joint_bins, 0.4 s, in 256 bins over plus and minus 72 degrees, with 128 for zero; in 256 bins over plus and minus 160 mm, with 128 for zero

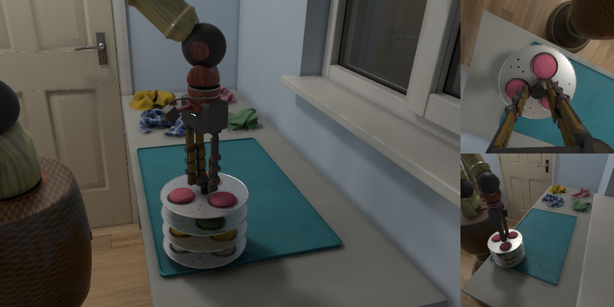R joints 36 -4 35 100 0 48 -51, 415 -280 195, 0 0 -100, -25 97 0, 40. Torso joints 171. Base. Camera 94 -964 617, 44 79 -43, 88 -48 3

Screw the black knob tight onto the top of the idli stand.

128 128 128 128 128 128 48 77 128 128 128 128
